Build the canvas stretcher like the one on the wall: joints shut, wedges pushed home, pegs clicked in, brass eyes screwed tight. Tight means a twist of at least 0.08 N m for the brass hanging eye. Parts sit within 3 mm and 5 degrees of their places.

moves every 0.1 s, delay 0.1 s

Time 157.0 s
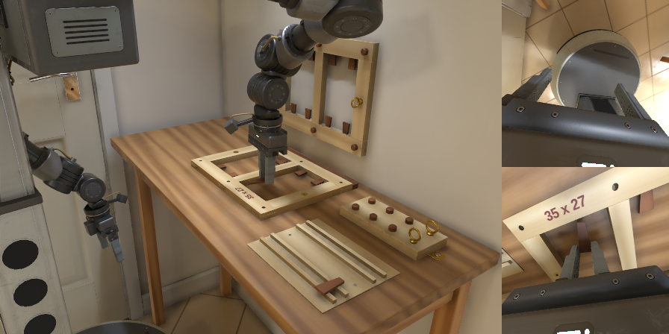C524 R507609481500600500450500587021e539506441 L396684510518598495562485423110e342573485

R493501513500486500500
R497500506
R499500502
hold
hold
R500507500500500501496
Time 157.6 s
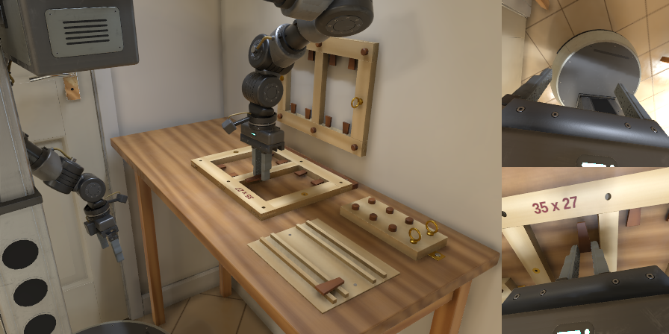C524 R505610484500600500440500580021e538506445 L396684510518598495562485423110e342573485

R500514500500500501509
R500515500
R500510500
R499504500
R498501499
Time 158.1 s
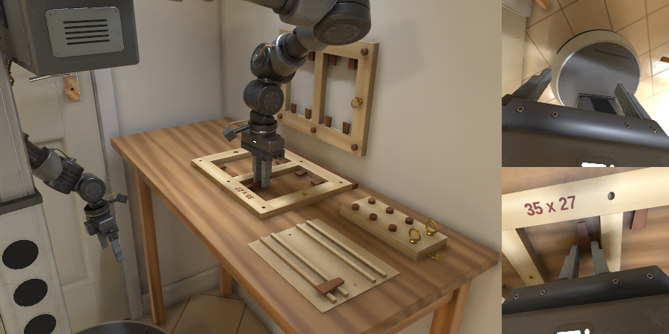C524 R505615484499600500440500580021e537510445 L396684510518598495562485423110e342573485

R496500498
R494500496
R491500494
R488500492
R489500492
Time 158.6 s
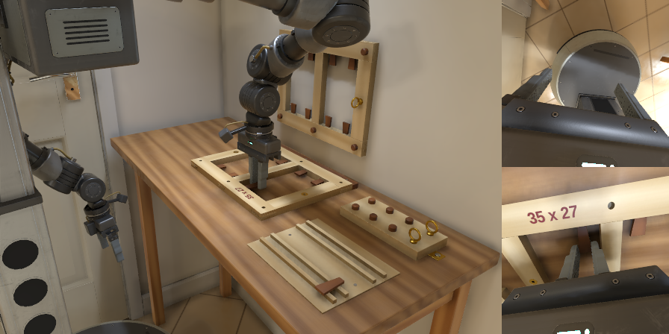C524 R502615482499600500440500580021e537511445 L396684510518598495562485423110e341573485

R491500494
R495499497
hold
hold
hold
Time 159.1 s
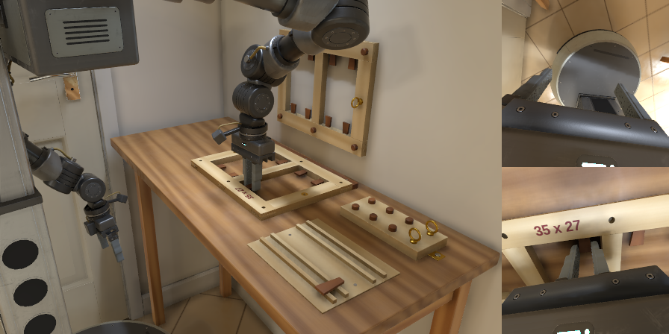C524 R499614480499600500440500580021e537512445 L396684510518598495562485423110e341573485

R500500500501500500510
R500500500501500500507
hold
hold
R500495500
R500485500
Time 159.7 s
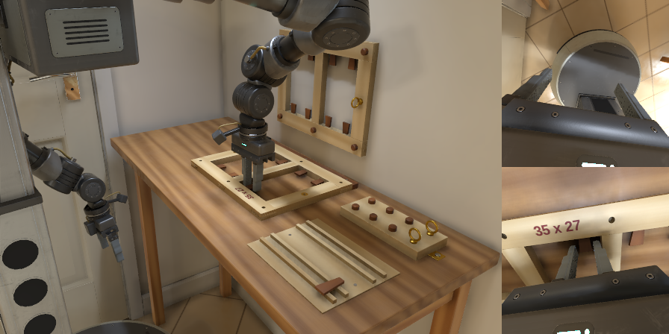C524 R499614480499600500440499580028e537511444 L396684510518598495562485423110e341573485

R502478493500507500500
R506478480499519500500e509483483
R511483463499534500500e512487465
R515489450500546500500e513491448
R517493441500554500500
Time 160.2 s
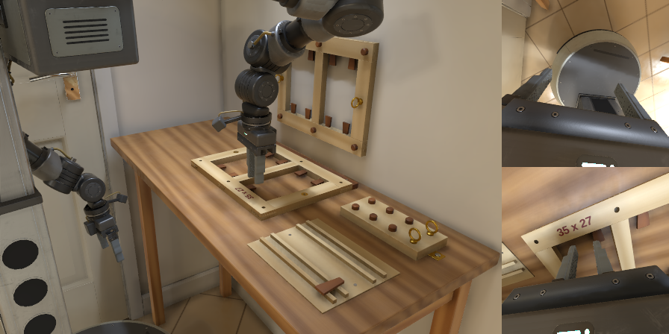C524 R503605469500600500475499597028e542505432 L396684510518598495562485423110e342573485

R518494438500558500500
R518495437499560500500
R518495438499560500500
R518496438499559500500e490490421
R518497437500559500500e482488418
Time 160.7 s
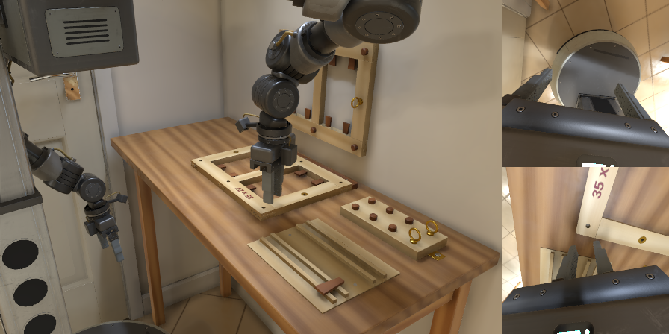C524 R511603439500600500566500575028e542502395 L396684510518598495562485423110e342573485

R518499438500559500500e476487421
R518500437500560500500e469487423
R518500438500559500500
R518500438500558500500
R517501442500555501500
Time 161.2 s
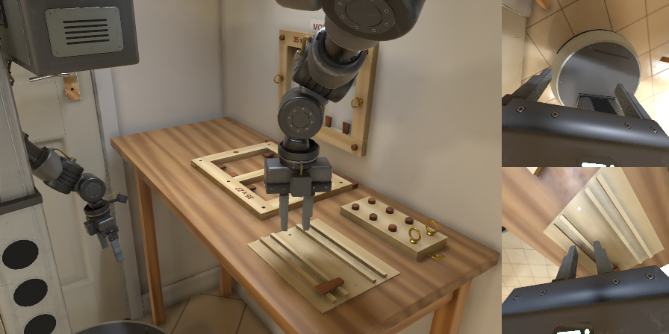C524 R520602409500600501599500486028e526496359 L396684510518598495562485423110e342573485

R516501447500551501500
R513501455499543500500
R511501464499535500500
R508501474500526500500
R506500482500518500500
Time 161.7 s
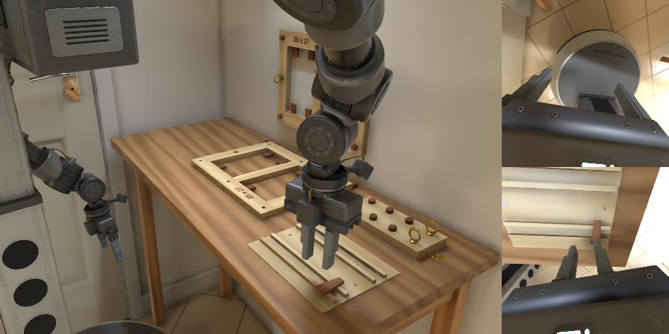C524 R526603388500600500568501426028e513492344 L396684510518598495562485423110e342573485

R503500489500510500500
hold
hold
hold
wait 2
R500508500
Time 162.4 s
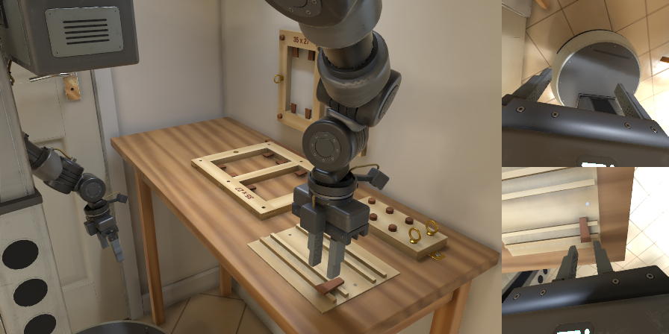C524 R527603385500600501561501421028e511491343 L396684510518598495562485423110e342573485

R500515500
R500520500
R500520500
R500518500
R500514500500500499500
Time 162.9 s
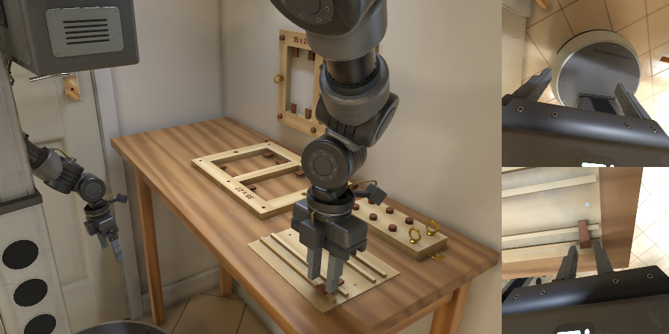C524 R527612385499600500561501421028e515494347 L396684510518598495562485423110e342573485

R500507500
R499503500
hold
hold
R500500500500500500491
hold
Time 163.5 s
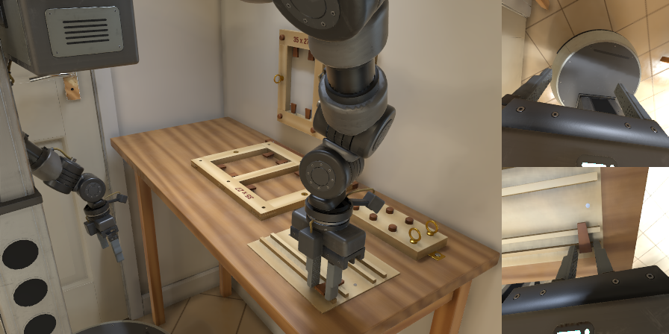C524 R527613385500600500561500421028e516495348 L396684510518598495562485423110e342573485

hold
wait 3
R499491501
R499482503500498500500
R498479514500486500500
R496484528500471500500
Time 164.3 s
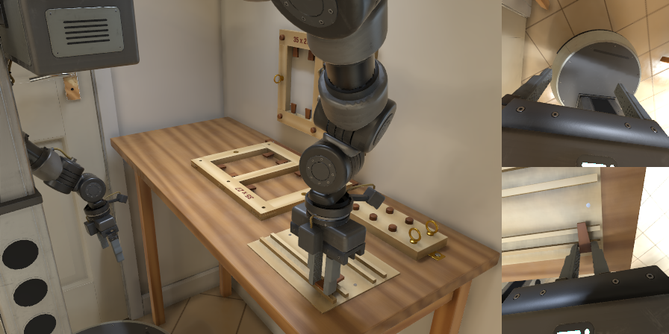C524 R526609386500600500562500422021e514493346 L396684510518598495562485423110e342573485

R494491542500456500500
R493496551500447500500
R492498554499443500500e534511541
R491499554500443500500e534510548
R491499555500442500500e533510552
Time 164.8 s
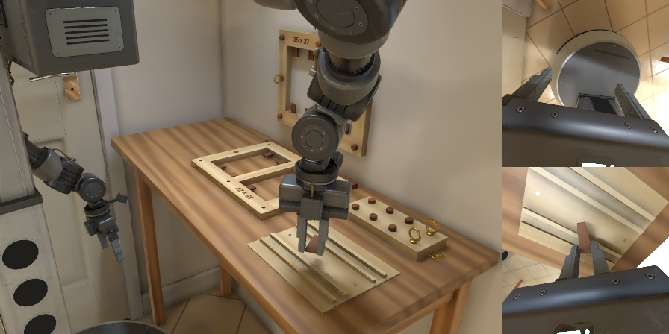C524 R523606407500600500599500489021e528498361 L396684510518598495562485423110e342573485

R491500554500442500500e530510554
R491501555500442500500
R492501555500442500500
R491503555500442500500
R491503554500442500500
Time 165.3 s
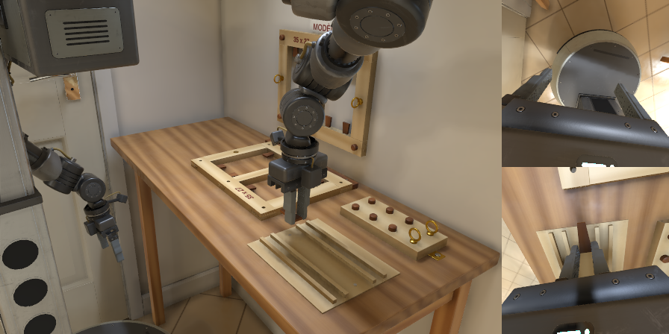C524 R520606433500600500566500575021e540503389 L396684510518598495562485423110e341573485

R491505554500442500500e511506565
R492505553500443500500e507504564
R492505550500448500500e503503560
R493504545500453500500e500503551
R494503537500460500500e498502542
